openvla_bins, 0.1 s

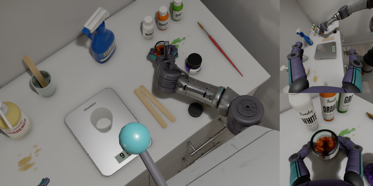R 69 -131 1311, -6 -54 84, 100 -9 1, 44, tips 0 -30 96, 8 24 97, -8 26 97. L -163 219 876, 59 -54 60, 58 80 15, 83, tips 0 50 96, 8 -49 97, -8 -49 97. Camera 1211, -2 -35 -94

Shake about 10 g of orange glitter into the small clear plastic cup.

128 128 128 128 128 128 85 128 128 129 128 128 128 128 127 128 128 128 128 128 128 128 255 128 128 128 128 128 128 128 128 128
